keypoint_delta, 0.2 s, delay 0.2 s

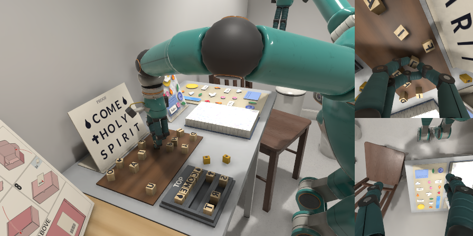R 383 180 995, 0 100 0, -47 0 -88, 126, tips 0 -75 146, 12 74 147, -12 74 147. L -77 412 634, 0 100 0, -49 0 87, 0, tips 0 14 146, 12 -15 147, -12 9 131. Base. Camera 1223, -2 47 88, 100 4 0

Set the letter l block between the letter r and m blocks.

R500500500 L500489500498499504502499496t500491496i500504499m500502499 B500500500
